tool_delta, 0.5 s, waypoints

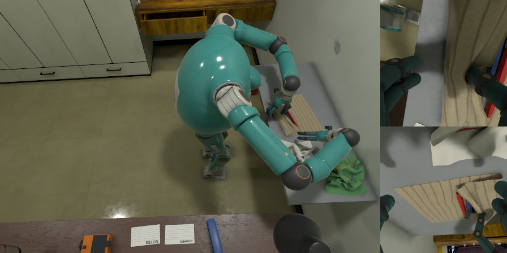R 561 938 518, -2 85 53, -100 -1 -2, 119, tips 0 -69 145, 12 68 147, -12 67 147. L 425 976 677, -1 100 -2, 97 1 24, 55, tips 0 37 145, 12 -36 147, -12 -35 147. Base. Camera 1840, -4 85 53, 100 5 0

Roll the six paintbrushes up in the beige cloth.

R500500500500500500499t500500500i500499500m500500500 L500504491500500500501t500500500i500500500m500500500
